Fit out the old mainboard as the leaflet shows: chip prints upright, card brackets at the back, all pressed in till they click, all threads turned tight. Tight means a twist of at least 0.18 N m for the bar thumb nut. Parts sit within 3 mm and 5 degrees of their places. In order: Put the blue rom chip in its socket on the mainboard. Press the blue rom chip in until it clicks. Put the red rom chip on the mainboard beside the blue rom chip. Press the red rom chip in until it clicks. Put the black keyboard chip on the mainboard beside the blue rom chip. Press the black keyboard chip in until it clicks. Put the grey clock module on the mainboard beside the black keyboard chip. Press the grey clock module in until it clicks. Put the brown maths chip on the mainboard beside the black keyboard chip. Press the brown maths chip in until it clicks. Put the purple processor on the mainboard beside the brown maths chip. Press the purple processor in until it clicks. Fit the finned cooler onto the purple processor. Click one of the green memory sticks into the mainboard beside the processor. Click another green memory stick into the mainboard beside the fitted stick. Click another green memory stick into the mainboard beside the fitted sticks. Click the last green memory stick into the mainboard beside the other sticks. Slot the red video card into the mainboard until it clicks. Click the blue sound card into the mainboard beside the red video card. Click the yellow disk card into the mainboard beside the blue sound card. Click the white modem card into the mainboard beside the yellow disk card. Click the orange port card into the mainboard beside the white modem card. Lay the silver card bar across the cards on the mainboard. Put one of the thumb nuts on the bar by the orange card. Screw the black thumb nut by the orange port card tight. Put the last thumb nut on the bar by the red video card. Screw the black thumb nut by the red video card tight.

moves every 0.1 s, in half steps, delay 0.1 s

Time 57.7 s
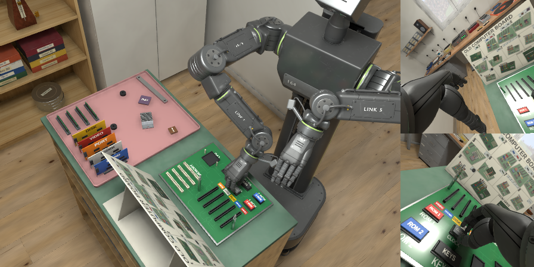C551 R542789431500600500424500435031t514516605i521561606m506558606r492534555l482533551e511701489 L566719401500600500561500579081t513510603i518411604m503410605r489410602l476412586e656668412

R473482572500418500500t499499499i499502499m499504499e420496624
R474490571502406499500t499502500m500498500e415522646
R475496565500400497500t500502500e423540658
R475498559499400498500e442538649
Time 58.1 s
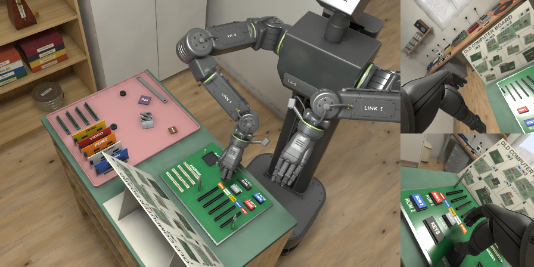C551 R538786441500600501457501409041t513512604i520566605m505566605r492534555l482533551e499702509 L566718401500600500561500579081t513510603i518411604m503410605r489410602l476412586e656667412

R475498556499398498500e458524638
R477498555499398498500e476502609
R480496550499404498500e489480576
R482496540496414498500e500460537
